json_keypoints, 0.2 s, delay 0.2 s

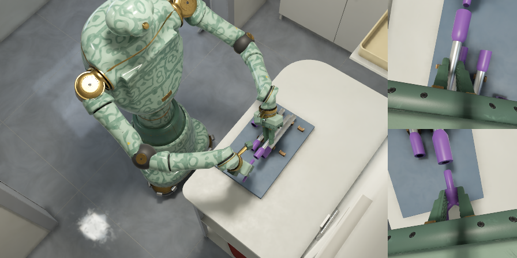R 603 -23 934, 18 38 -91, 98 5 21, 20. L 596 125 932, 41 -39 -83, -91 -5 -42, 15. Base. Camera 947 -492 2503, -35 26 -90, 74 67 -9
{"right": {"points": [581.4, -68.7, 1043.1, 583.3, -24.2, 929.9, 622.7, -22.3, 938.5]}, "left": {"points": [547.2, 172.2, 1030.7, 580.4, 124.3, 924.3, 611.6, 126.2, 938.9]}, "base": [0.0, 0.0, 0.000]}

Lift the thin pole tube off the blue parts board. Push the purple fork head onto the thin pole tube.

{"right": {"points": [581.5, -68.6, 1043.0, 593.3, -23.5, 932.0, 612.8, -22.5, 936.3]}, "left": {"points": [547.6, 162.8, 1029.5, 587.2, 114.7, 926.5, 605.4, 115.7, 934.9]}, "base": [0.1, 0.0, 0.000]}
